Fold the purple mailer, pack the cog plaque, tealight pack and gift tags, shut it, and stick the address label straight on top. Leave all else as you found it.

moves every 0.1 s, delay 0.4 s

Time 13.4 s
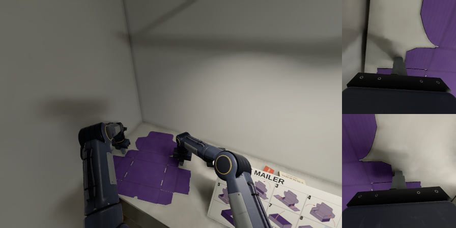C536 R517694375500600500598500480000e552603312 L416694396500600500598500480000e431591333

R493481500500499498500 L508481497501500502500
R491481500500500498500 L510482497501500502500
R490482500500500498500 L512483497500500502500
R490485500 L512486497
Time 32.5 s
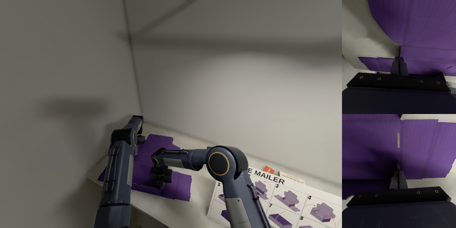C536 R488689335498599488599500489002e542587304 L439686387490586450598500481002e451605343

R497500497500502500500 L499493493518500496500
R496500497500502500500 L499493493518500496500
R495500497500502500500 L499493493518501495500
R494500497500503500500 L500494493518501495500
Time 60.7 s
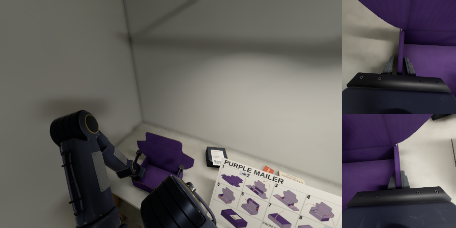C536 R512690343519584551593500464009e502574271 L456690364513584552593509464028e432566317

hold
hold
hold
R501501505501495499500 L495502498502496500500
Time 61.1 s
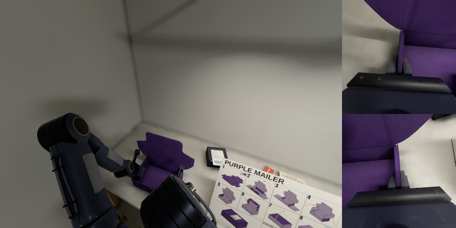C536 R512690342519584551593500464009e502574271 L458690364519583552593501464009e427567314

R498501511501491499500 L489502495502491500500
R496501516501487500500 L485502492502487500500
R494500520501485500500 L483502490502485500500
R492500523501483500500 L482501489502483500500
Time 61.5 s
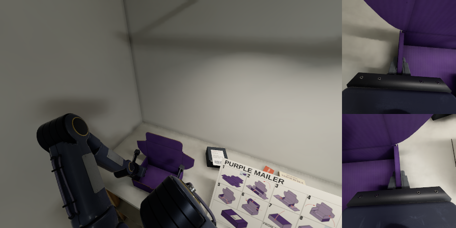C536 R512690343519584552594500465009e502574271 L458690364519583552593501464009e426568314

R490500525501482500500 L482501488502482501500
R487500525501481500500 L482501486502481501500
R485501526501480500500 L483501485502480501500
R484501525501481500500 L485501486502481501500
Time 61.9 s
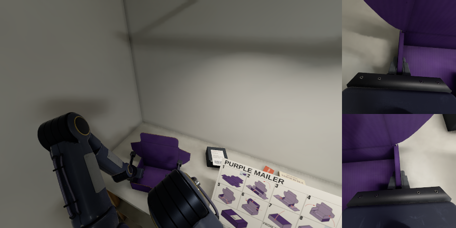C536 R509690350509584554599500483009e505575275 L452690360509583555598501482009e428566314

R484501524501482500500 L486501487502482501500
R482501523501482500500 L488501487502482501500
R484501520501484500513 L490501488502484501512
R485500518501486500500 L492501489502486501500
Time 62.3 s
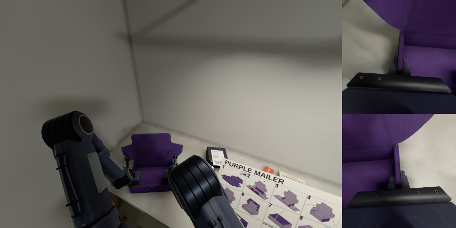C536 R503690360494584554599500511009e514575284 L445690355494583556600501510009e430565314

R488500514501489501500 L494501490502488501500
R493500509501493501500
R498497503 L499498496
R502479497498503500500 L501480496501499501500
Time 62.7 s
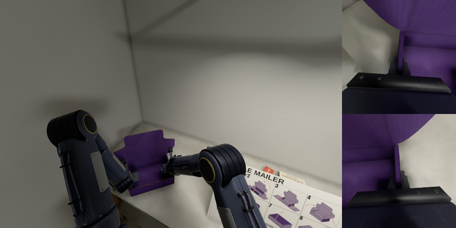C536 R496690369482584551594500534010e533579298 L440690350481583553594501533009e433565315

R504459493495507500500 L505459495501500500500
R508448489494508500500 L516453500502505497500
R510449485493509500500e526477487 L526461507502509493500
R516460477492510500500 L533476513500512491500
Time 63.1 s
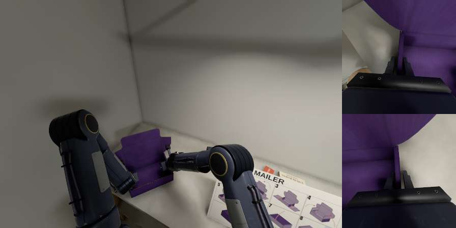C536 R493689372478584550591500541022e542583303 L439689347476583551591501541021e434565315

R524470468491510500500 L537486515499514490500
R531481461491510499500 L538491512498516490500
R534488458491510499500 L537492507497516491500
R532492460492510499500 L531493503495515493500
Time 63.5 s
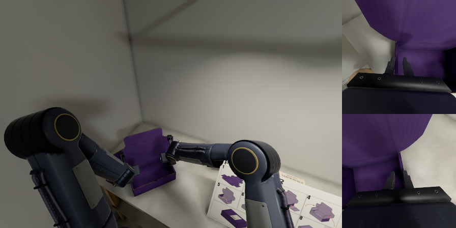C536 R496668367484588544596503529022e553574298 L446672349486583554594495533021e437551297

R530493464493509500500 L526493500494514495500
R526495468494508500500 L522494498495513496500
R523495471494506500500 L518494496495511498500
R520495474495506499500 L512494494495509499500
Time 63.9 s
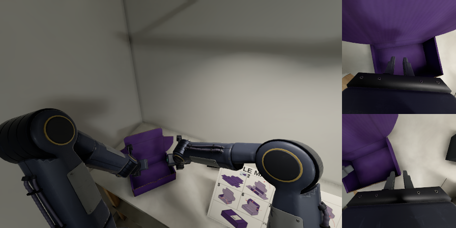C536 R509661351490593535599505515022e562563289 L462668354509585551598483512021e437549293

R520495475495506499500 L511494494495509500500
R524494470494507500500 L509494492493510501500
R529493463493508500500 L508493488490512503500
R534492458492510500500e523490470 L503491485489513506500
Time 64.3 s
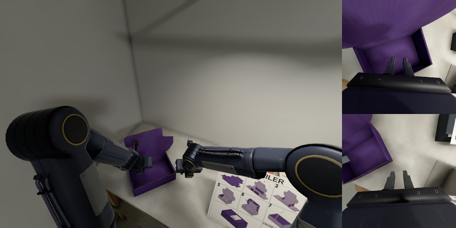C536 R519658339493596528600506504022e569556280 L470666353521589541598479496021e446547292

R534491457491510500540 L496491484488512508518
R535491456491510499540 L489489485488511510500e526498493
R533491456492510499540 L484488486489509512500e527499494
R531491458492509500540 L481487488490506514500e524500494
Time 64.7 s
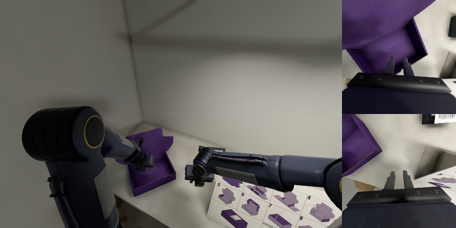C536 R530656326497598520600505492022e575552271 L473664350524593527596480483021e456544290

R529492461492509500540 L479486490491504514500e521500495
R521494472494507499537 L483489494494503511500e516501496
R512496484496504499500 L490494497497502506500e510501499
R505498493 L495497498499501503500
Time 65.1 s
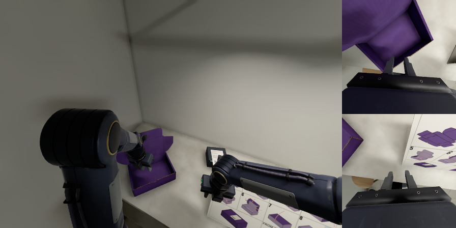C536 R545652308499600508597503477041e583548255 L468659344512599508595490472034e466543287

R502500497
hold
hold
hold
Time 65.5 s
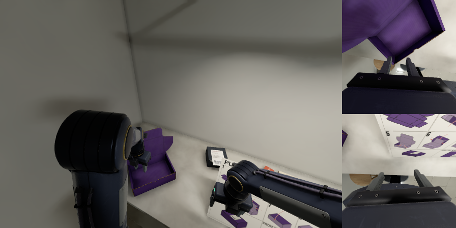C536 R552650298500600501595500469085e586546244 L462655342499600500595501468039e472543285

hold
hold
L499501500
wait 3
B500499501
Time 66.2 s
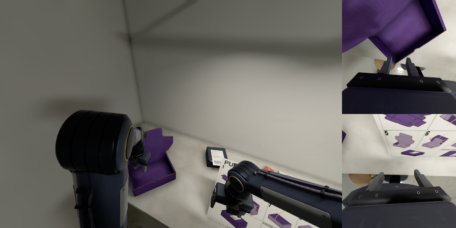C536 R553650298500600501595500469085e586546243 L462655342499600500595501468039e472543285

B500498507
B499496518
R500499499 B498494530
B498491541
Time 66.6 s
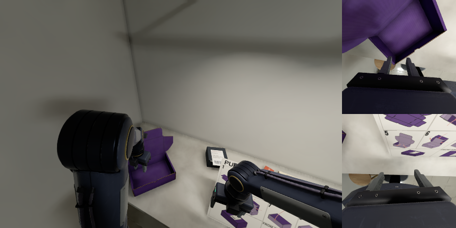C536 R553650298500600501595500469085e586546243 L462655342499600500595501468039e472544285

B498488551
B498486559
B497485568
B497484574
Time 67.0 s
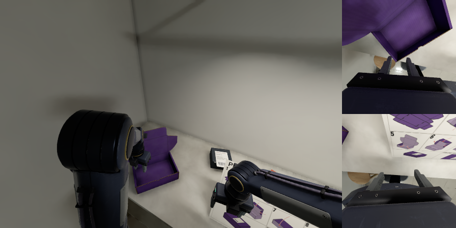C536 R553650298500600501595500469085e586546242 L462655342499600500595501468039e473544286

B497483578
B497482580
B497482581
B498482578
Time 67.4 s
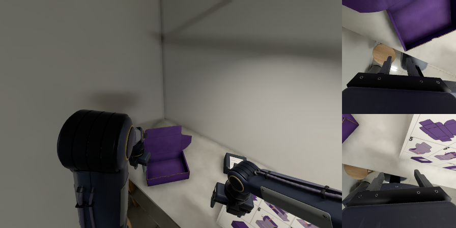C536 R553650298500600501595500469085e585546241 L462655342499600500595501468039e473544286

B498483577
B497484574
B497485566
B498487558
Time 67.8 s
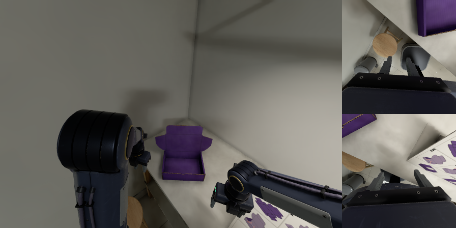C536 R553650298500600501595500469085e585546242 L462655342499600500595501468039e473544287

B498489549
B498491539
B499494527
B499497516
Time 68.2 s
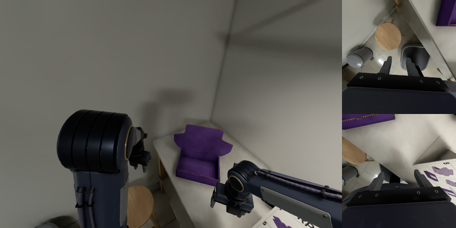C536 R553650298500600501595500469085e586546242 L462655342499600500595501468039e473544286

hold
hold
hold
hold
